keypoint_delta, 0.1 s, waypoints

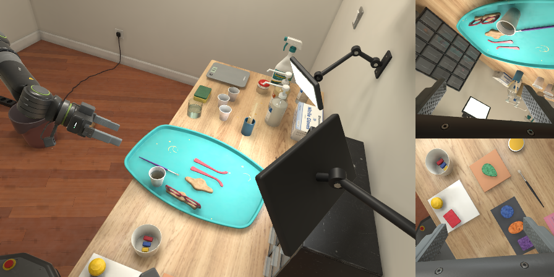R -71 556 104, 11 96 24, 72 9 -69, 110. L -185 575 562, 88 47 6, -27 41 87, 110. Camera 814, 10 70 71, 99 -14 0

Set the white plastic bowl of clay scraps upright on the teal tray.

R499500499501500501501500501 L506506486484519494506495515
